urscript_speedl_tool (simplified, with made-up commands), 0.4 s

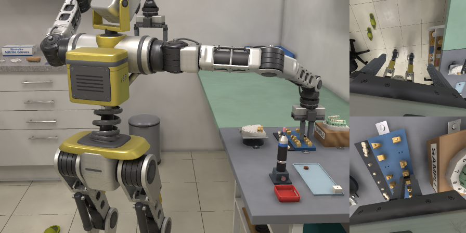R 493 584 1481, 0 100 0, 100 0 3, 16. L -99 278 1755, 0 100 0, 95 0 -30, 110. Base. Camera 612, 0 32 95, 100 0 0

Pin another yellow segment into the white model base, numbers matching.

right: speedl(in_tool([0.000, 0.000, -0.022, 0.00, 0.00, 0.00]), a=5)
right: rq_move(234)
left: speedl(in_tool([0.000, 0.000, 0.000, 0.00, 0.00, 0.00]), a=5)
left: rq_move(0)
set_base([0.000, 0.000, 0.000])
